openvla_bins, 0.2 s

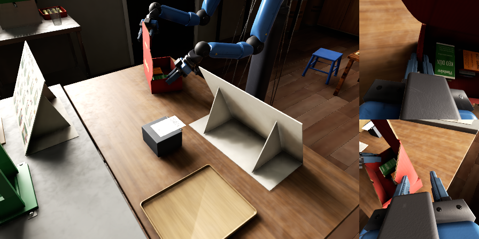R -198 -451 1359, -24 91 -33, -96 -18 22, 48. L -56 -197 1217, -74 62 25, -25 -61 75, 13. Base. Camera 676, 0 -78 -63

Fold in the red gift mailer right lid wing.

130 133 123 129 107 111 131 128 128 128 128 128 128 1 128 128 128
